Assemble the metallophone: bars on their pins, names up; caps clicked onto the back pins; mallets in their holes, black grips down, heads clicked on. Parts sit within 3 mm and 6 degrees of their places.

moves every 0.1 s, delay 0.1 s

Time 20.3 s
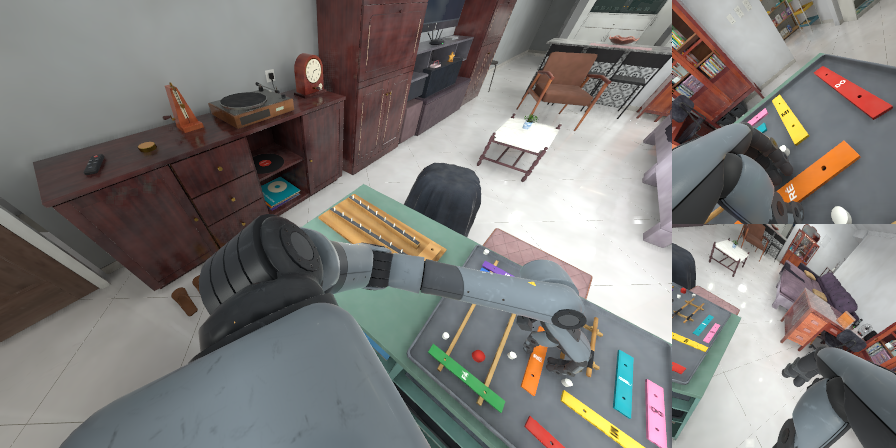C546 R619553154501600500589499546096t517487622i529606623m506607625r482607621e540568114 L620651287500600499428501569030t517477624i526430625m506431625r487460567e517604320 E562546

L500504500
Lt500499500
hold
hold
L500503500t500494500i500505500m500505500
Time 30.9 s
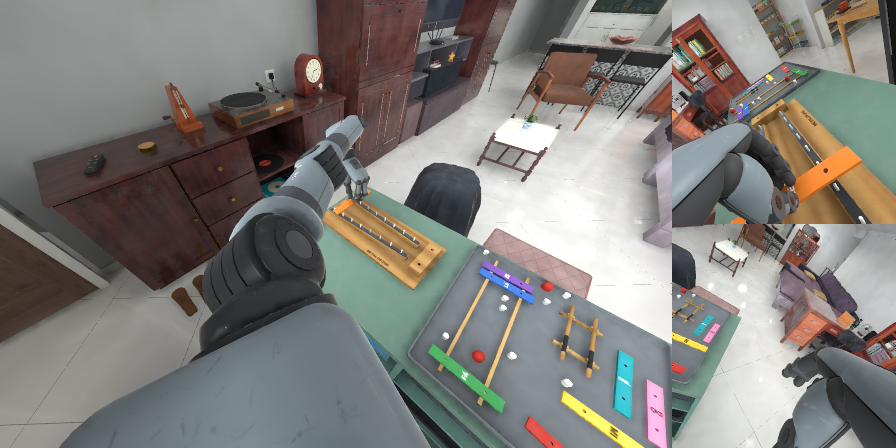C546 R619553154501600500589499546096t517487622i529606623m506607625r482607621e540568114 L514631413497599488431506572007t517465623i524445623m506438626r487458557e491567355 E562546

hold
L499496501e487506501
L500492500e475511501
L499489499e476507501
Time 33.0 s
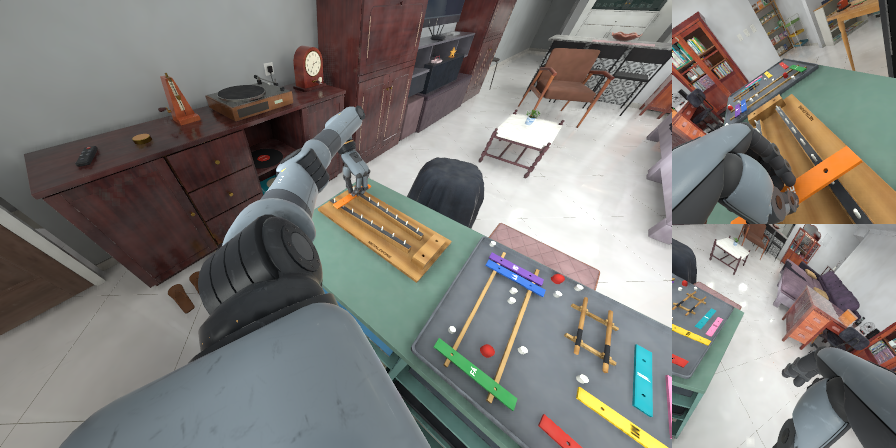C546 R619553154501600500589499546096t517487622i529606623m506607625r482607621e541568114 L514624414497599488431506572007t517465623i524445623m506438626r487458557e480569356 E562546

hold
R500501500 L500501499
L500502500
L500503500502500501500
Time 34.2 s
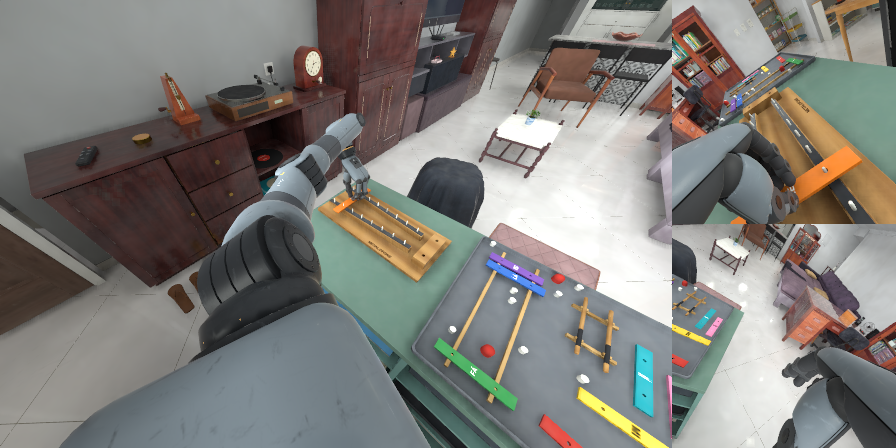C546 R619553154501600500589499546096t517487622i529606623m506607625r482607621e541568114 L515630414496600491431504572007t517465623i524445623m506438626r487458557e480572355 E562546

hold
L500502500
hold
Lt501492497r500499499
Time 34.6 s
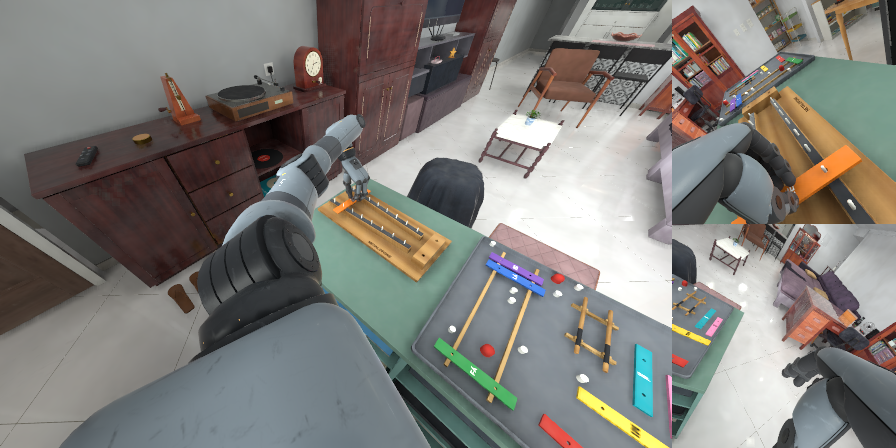C546 R619553154501600500589499546096t517487622i529606623m506607625r482607621e541569114 L515631414496600491431504572007t517465623i524445623m506438625r487458557e480572355 E562546

L500501500t501497499i500496501m500503498r500501502
Lt500504500i501491502m500498499r500501505
Lt500508501i501489502m500494500r500502509
L499499500t500508501m500494500r500502507
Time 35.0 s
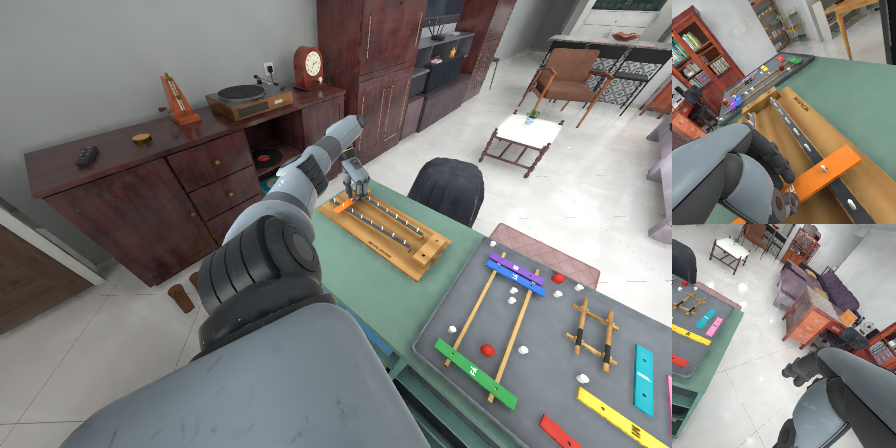C546 R619553154501600500589499546096t517487622i529606623m506607625r482607621e541568114 L515631414496600491431504572012t517467623i525439624m506438624r487459561e480572355 E562546

L499495500t500506501r500501504
L500489500t500502500m500499500
L500484500
L500481500
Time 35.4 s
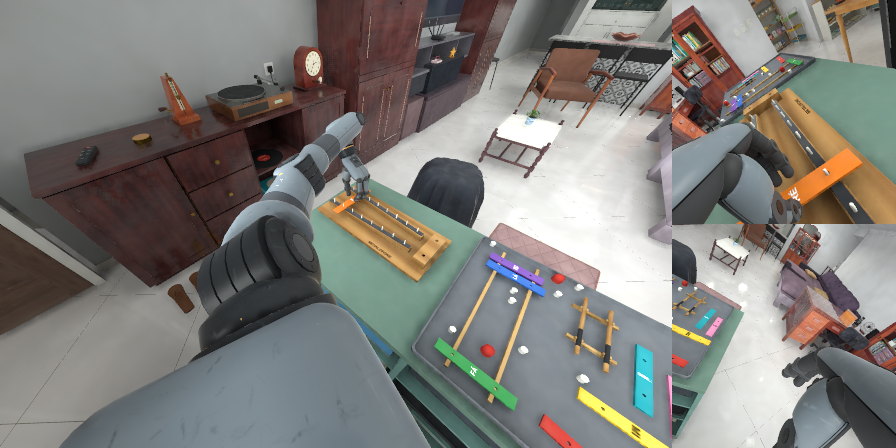C546 R619553154501600500589499546096t517487622i529606623m506607625r482607621e541568114 L515628414496600491431503572024t517474624i525433625m506433625r487460566e479572355 E562546

L500481500
L500482500
L500486500
L500491500
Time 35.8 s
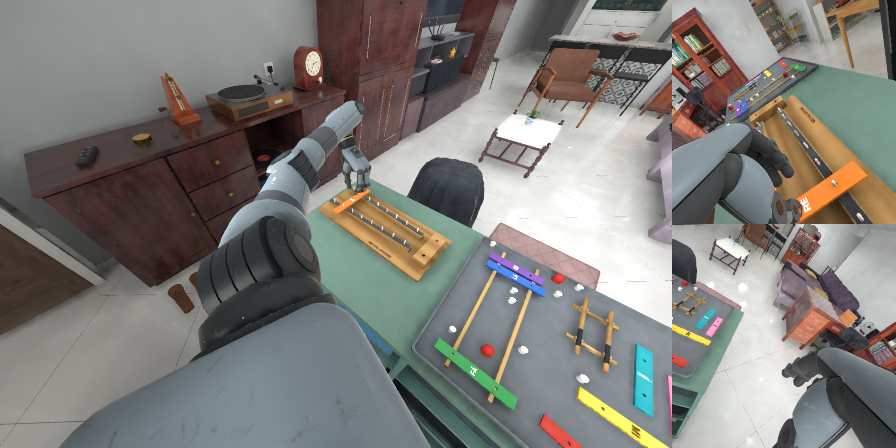C546 R619553154501600500589499546096t517487622i529606623m506607625r482607621e541568114 L515619414496600491431504572024t517474623i525433625m506433625r487460566e475569356 E562546

hold
L500499500
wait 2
R500499500 L500499500
R500495500e499494500 L500495500e500492500
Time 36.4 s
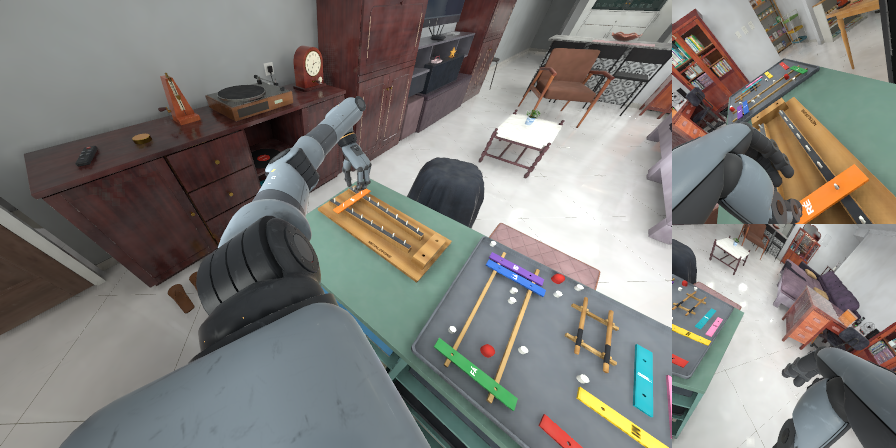C546 R619552154501600500589499546096t517487622i529606623m506607625r482607621e541568114 L515618414496600491431504572024t517474623i525433625m506433625r487460566e475569356 E562546

R500487500e499487500 L500487500e500485500
R500481500e499480500 L500480500e500479500
R499476500e501476500 L500475500e499477500
R500473500e503475500 L500472500e499477500
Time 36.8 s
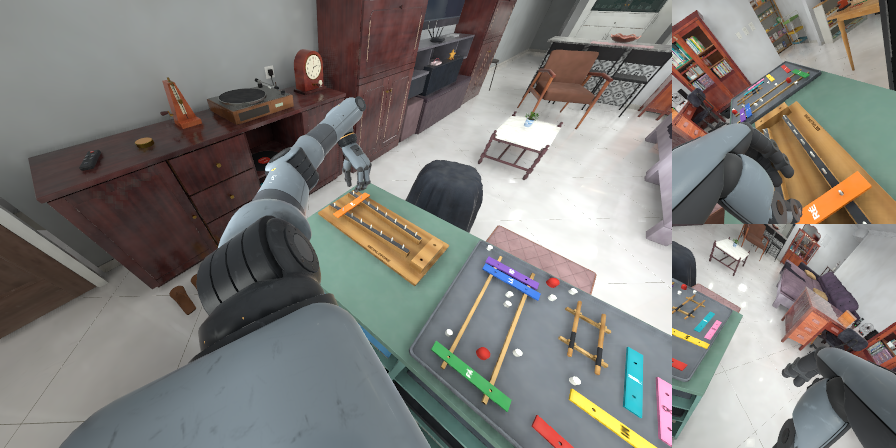C546 R619553154501600500589499546096t517487622i529606623m506607625r482607621e541570114 L515618414496600491431504572024t517474623i525433625m506433625r487460566e475570356 E562546

R500474500e502477500 L500475500e499478500
R500479500e500479500 L500480500e500479500
R500481500e499481500 L500481500e500480500
R500480500e500480500 L500480499e500480500
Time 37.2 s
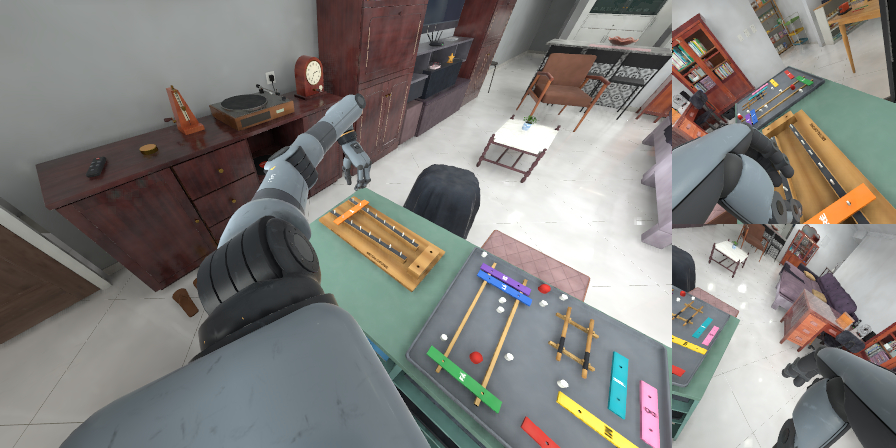C546 R619551154501600500589499546096t517487622i529606623m506607625r482607621e541567114 L515617414496600491431504572024t517474623i525433625m506433625r487460566e475568356 E562546

R500479499e500479500 L500480500e500479500
R500483499e498482500 L500483500e501481500
R500490500e497487500 L500489500e502485500
hold
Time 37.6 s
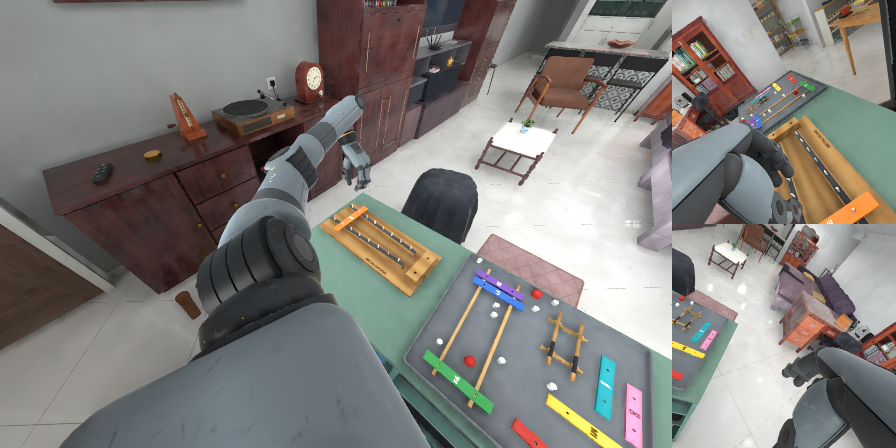C546 R619552154501600500589499546096t517487622i529606623m506607625r482607621e541569114 L515617414496600491431504572024t517474623i525433625m506433625r487460566e475569356 E562546

hold
L500500500
hold
hold
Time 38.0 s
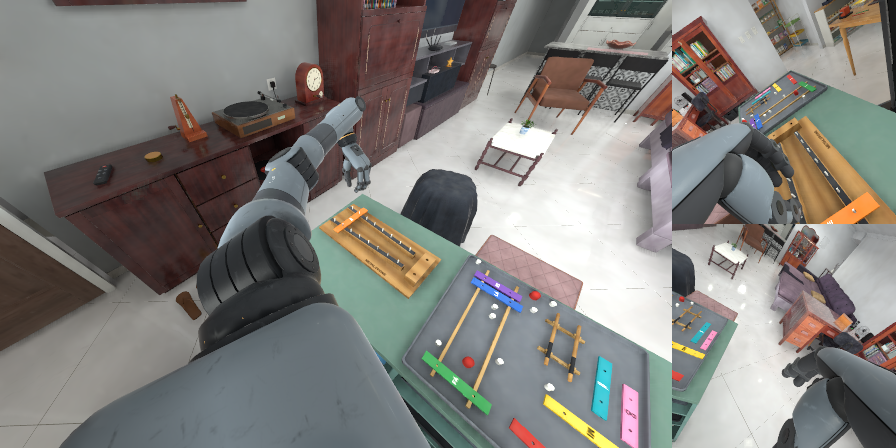C546 R619553154501600500589499546096t517487622i529606623m506607625r482607621e540568114 L515618414496600491431504572024t517474623i525433625m506433625r487460566e475568356 E562546

L504501495500498500500t500504500i500496500m500496500
R500499500 L510503490500495500500t500505500i500495500m500495500
L516505485500492500500
L521506480500489500500
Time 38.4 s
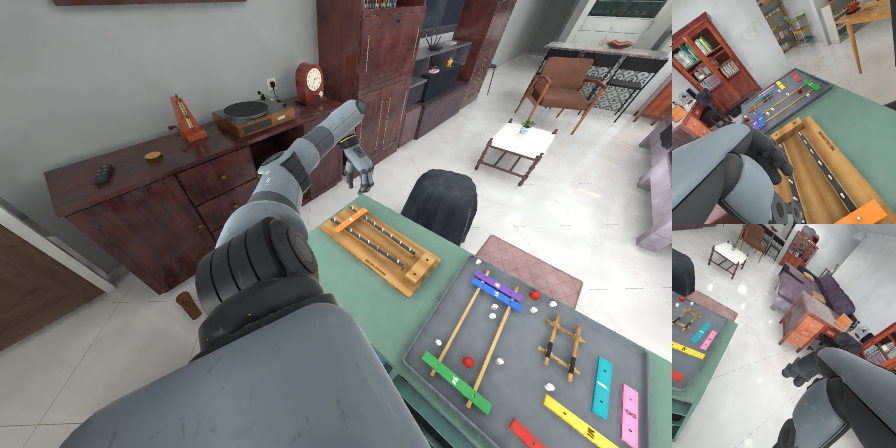C546 R619553154501600500589499546096t517487622i529606623m506607625r482607621e540568114 L518619411496600491427503569032t517478623i526429625m506429625r487460566e471570355 E562546

L528508473500486500500
L533510468500484500500
L536512465499483500500
L538512464499482499500
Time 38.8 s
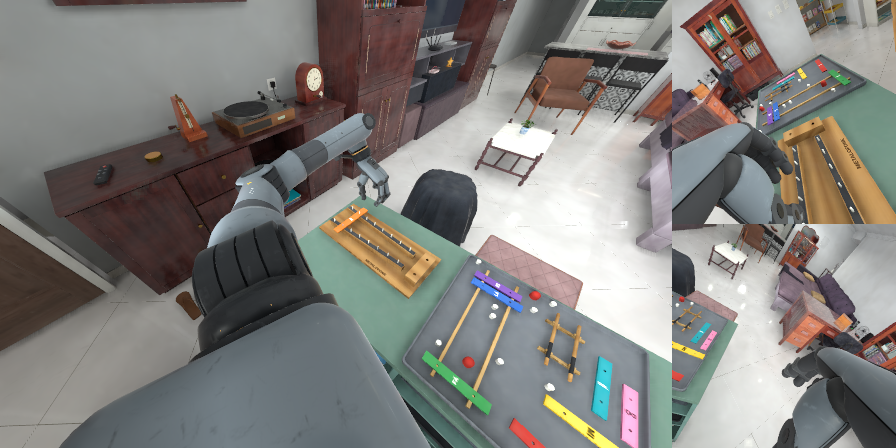C546 R619552154501600500589499546096t517487622i529606623m506607625r482607621e541568114 L531624399497600491414502552034t517479623i526428625m506428625r487460566e459576351 E562546

L539512464500481499500
L538512464500481499500
L536513462500482500500e490506493
L534513460501482500500
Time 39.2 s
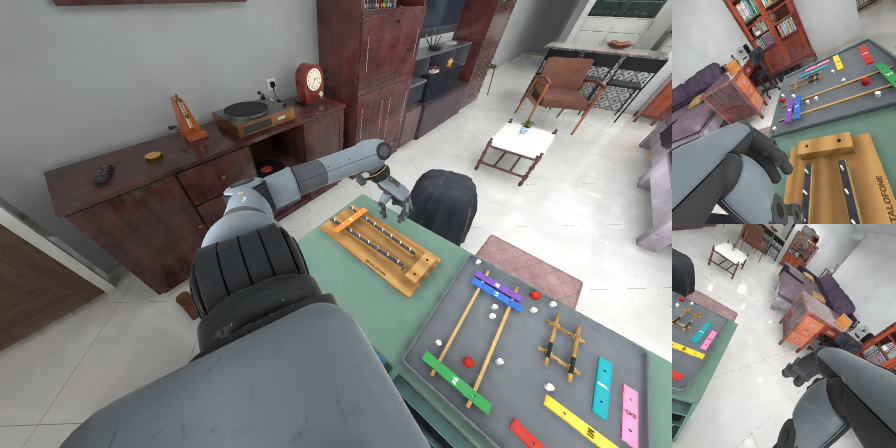C546 R619553154501600500589499546096t517487622i529606623m506607625r482607621e541568114 L549630380500599490403503523034t517479623i526428625m506428625r487460566e451581346 E562546

L530512457501482500500
L525512454501482500500
L520511451501483500500
L516511449501484500500
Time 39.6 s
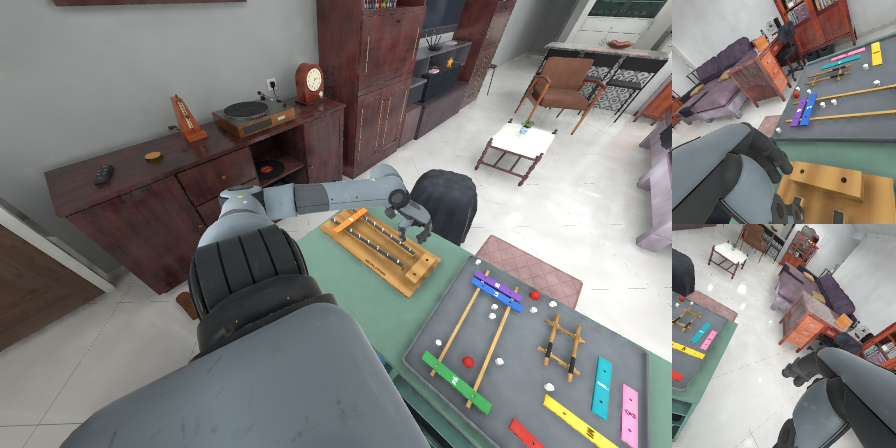C546 R619553154501600500589499546096t517487622i529606623m506607625r482607621e540568114 L560635360502600492400502497034t517479623i526428625m506428625r487460566e448585343 E562546

L513511448501484501500e501528484
L511510448501484501500e505534480
L509510448501485501500e508535478
L508510448502485501500
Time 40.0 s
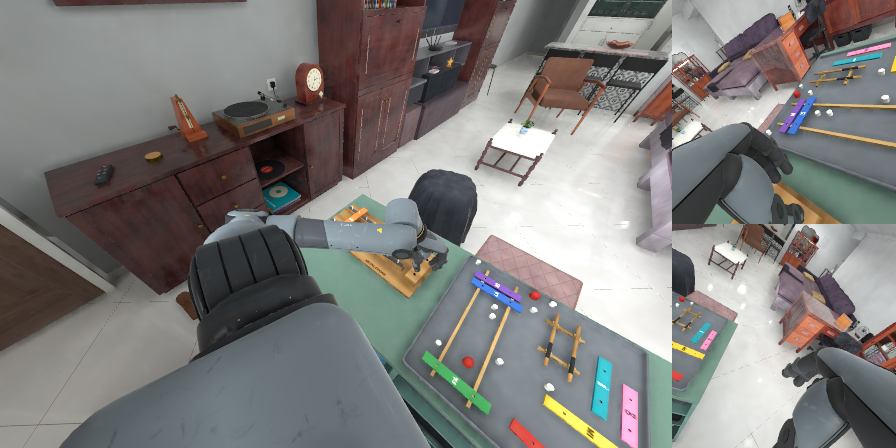C546 R619553154501600500589499546096t517487622i529606623m506607625r482607621e540568114 L564639340502600493403501476034t517479623i526428625m506428625r487460566e449594338 E562546

L507509447502485501500
L505509448502486501500
L504509448502486501500
L504509447501486501500
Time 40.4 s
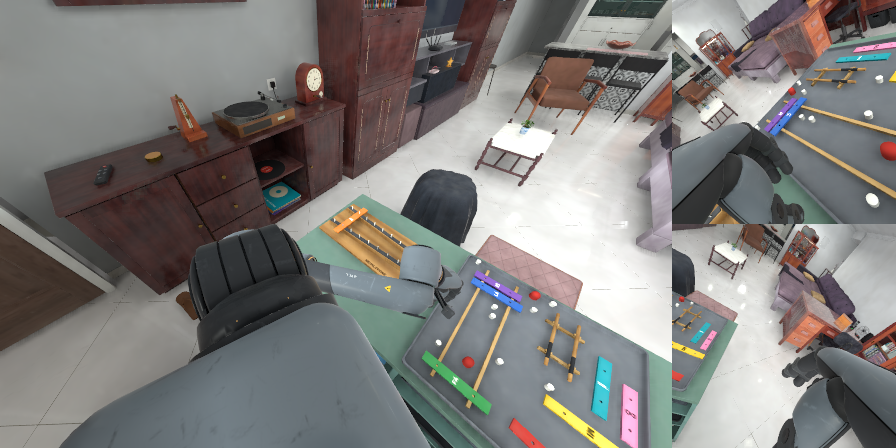C546 R619553154501600500589499546096t517487622i529606623m506607625r482607621e540568114 L567644317502600496411500455034t517479623i526428625m506428625r487460566e455609327 E562546

L504509447501486502500
L504509448502487502500
L505509450502488501500
L504510454501488501500e523514470
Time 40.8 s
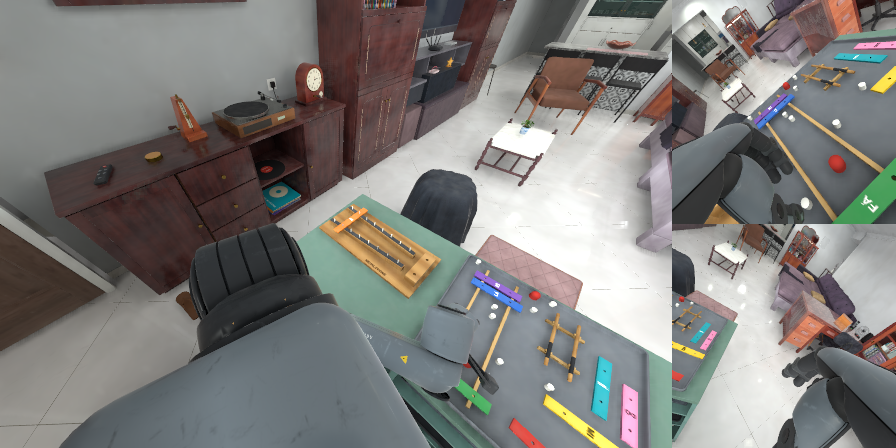C546 R619553154501600500589499546096t517487622i529606623m506607625r482607621e540568114 L568647294501600499422500438034t517479623i526428625m506428625r487460566e465620312 E562546

L502514464501490501500
L502517475500494501500
L501516487500497501500
L500512496
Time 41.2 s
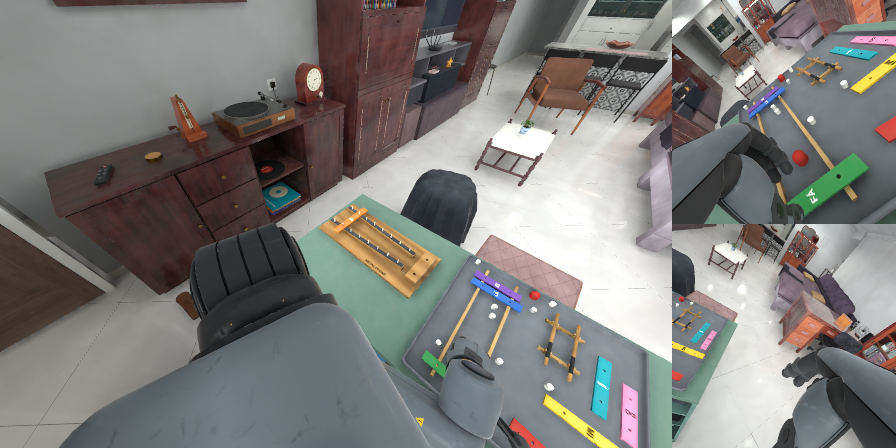C546 R619553154501600500589499546096t517487622i529606623m506607625r482607621e540568114 L569654280500600500431500428034t517479623i526428625m506428625r487460566e472625301 E562546

L499507499
hold
hold
L500500501
L500501501
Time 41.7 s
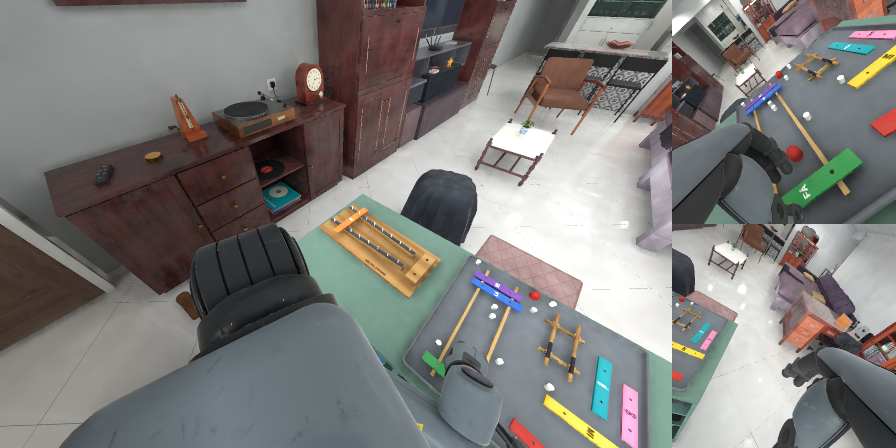C546 R619553154501600500589499546096t517487622i529606623m506607625r482607621e541568114 L569656279500600500431500428034t517479623i526428625m506428625r487460566e472625300 E562546

L502505499
L504510498
L504513498
L503515499
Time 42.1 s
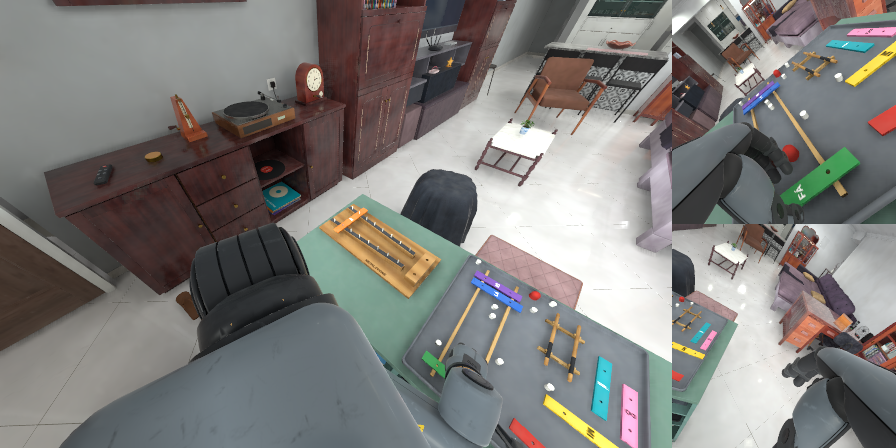C546 R619553154501600500589499546096t517487622i529606623m506607625r482607621e540568114 L570660279500600500431500428034t517479623i526428625m506428625r487460566e473625299 E562546

L501513499
L500510500
hold
hold
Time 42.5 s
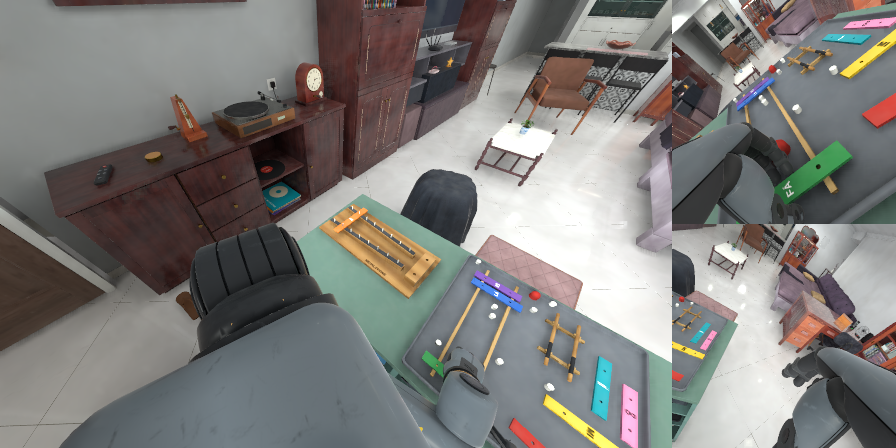C546 R619553154501600500589499546096t517487622i529606623m506607625r482607621e541568114 L571664278500600500431500428034t517479623i526428625m506428625r487460566e472625299 E562546

L500500500
hold
Le502499505
Le507496516
Le512493525
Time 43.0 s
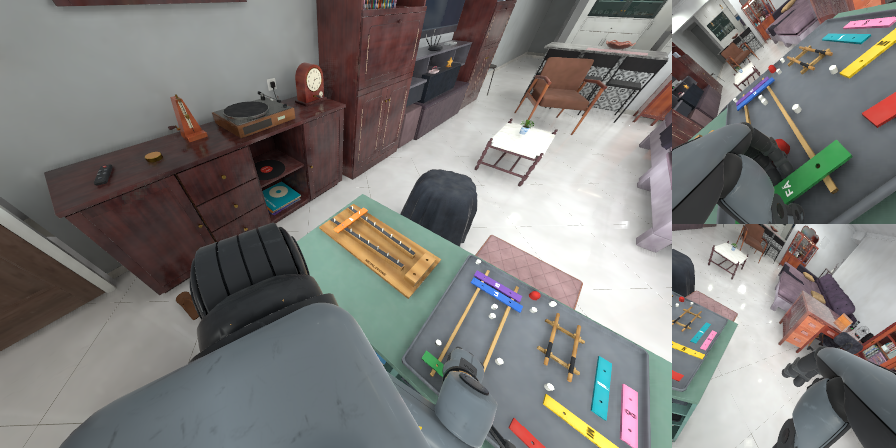C546 R619553154501600500589499546096t517487622i529606623m506607625r482607621e541568114 L571664278500600500431500428034t517479623i526428625m506428625r487460566e473625300 E562546

Le515491529
Lt500498500i500503500m500502500e515490528
Lt500495500i499506500m500505500
L500499500t500495500i499506500m500505500e504497507
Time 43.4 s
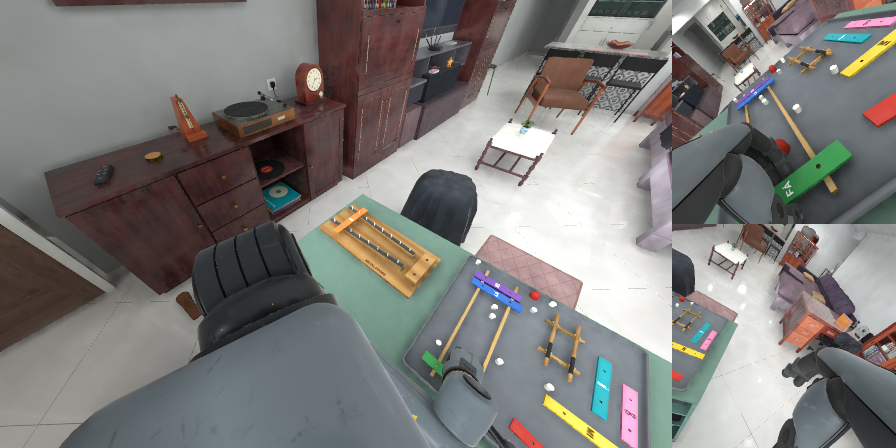C546 R619553154501600500589499546096t517487622i529606623m506607625r482607621e540568114 L571665278500600500431500428030t517477623i526431625m506430625r487460566e479621312 E562546

Lt500496500i499506500m500505500
Lt500496500i499506500m500505500
Lt500501500i500501500m500506500
Lt500497499i500503499m500501499
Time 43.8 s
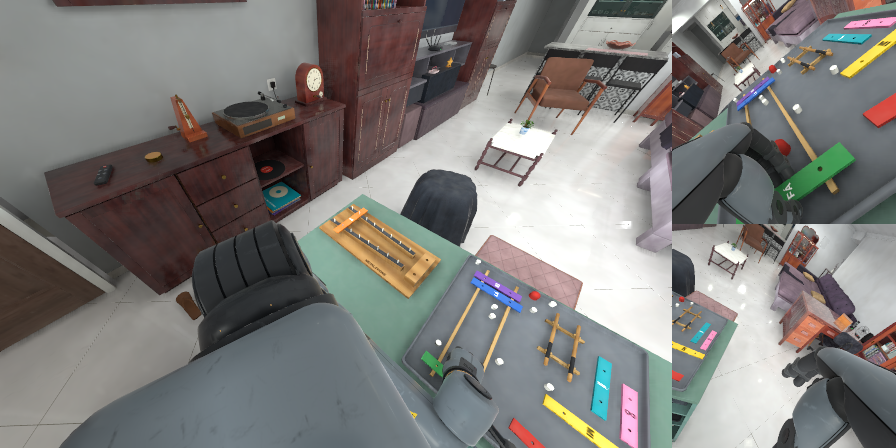C546 R619553154501600500589499546096t517487622i529606623m506607625r482607621e540568114 L571664279500600500431500428023t517475624i525435626m506435625r487460566e480621313 E562546

Lt501490498i500506498m500502498r500500498
Lt501483496i499508497m500504497r500500497
Lt502483496i499508498m500506498r500500497
Li499509498m500507498r500500497
